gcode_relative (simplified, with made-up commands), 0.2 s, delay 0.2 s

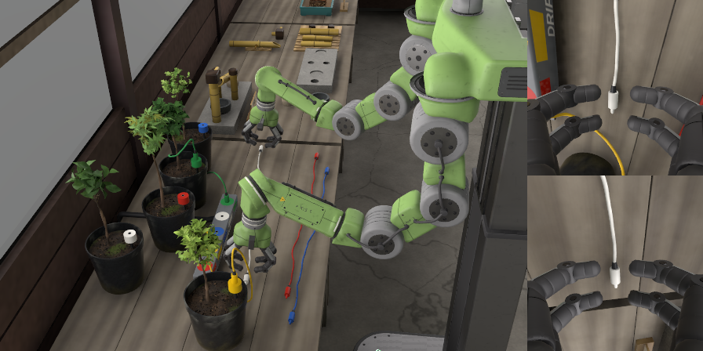R 568 -450 859, 15 -8 -99, 99 1 15, 27, tips 19 -21 131, 18 22 131, -18 21 131, -18 -22 131. L 506 155 859, 14 -1 -99, -99 -10 -14, 27, tips 18 22 131, 18 -22 130, -18 -21 131, -18 22 131. Base. Camera 237 1350 1969, 15 -81 -56, -99 -15 -4

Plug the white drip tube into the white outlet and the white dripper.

T1 G91 G1 X0.3 Y0.9 Z-12.9 A0.8 B1.3 C0.3 S26.6
T2 G91 G1 X1.0 Y-1.1 Z-12.1 A-0.1 B2.0 C-0.3 S27.2
